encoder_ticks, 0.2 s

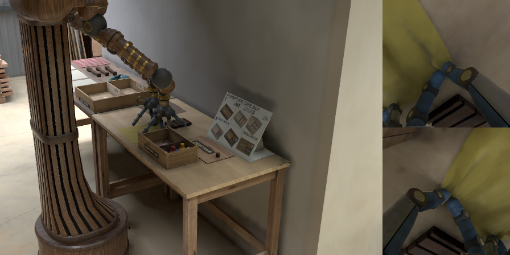R joints 57 59 -124 103 49 -69 -24, 512 -213 869, 0 0 -100, 4 100 0, 2, tips 0 -7 179, 146 0 157, 0 15 179, -143 0 161. L joints 19 55 -111 88 54 -72 -9, 525 -50 870, 0 1 -100, 2 100 1, 1, tips 0 4 180, 146 0 158, 0 -16 180, -146 0 158. Torso joints 598. Base. Camera -840 -2602 2045, 50 77 -39, 84 -54 1
2694,2722,632,3219,2604,1263,1776,2,0,-7,179,146,0,157,0,15,179,-143,0,161,2268,2678,780,3051,2659,1232,1941,1,0,4,180,146,0,158,0,-16,180,-146,0,158,598,0,0,2048

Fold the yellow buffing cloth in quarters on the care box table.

2693,2721,632,3217,2605,1263,1776,0,0,-2,180,146,0,157,0,16,178,-146,0,158,2266,2676,780,3048,2658,1234,1940,0,0,-1,175,138,0,164,0,-2,174,-139,0,164,598,0,0,2048
